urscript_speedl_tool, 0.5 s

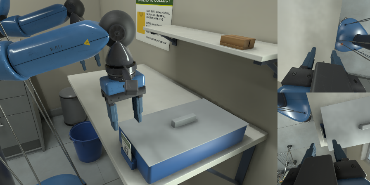R -29 281 413, 6 100 2, 89 -7 46, 55. L -195 253 773, 22 97 -12, -90 16 -39, 50. Base. Camera 1257, 1 44 90, 100 -1 0

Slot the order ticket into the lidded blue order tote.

speedl(in_tool([-0.046, -0.015, -0.055, -0.13, -0.02, 0.02]), a=5) # right
rq_move(79) # right
speedl(in_tool([0.000, 0.000, 0.000, 0.00, 0.00, 0.00]), a=5) # left
rq_move(118) # left
set_base([0.000, 0.000, 0.000])
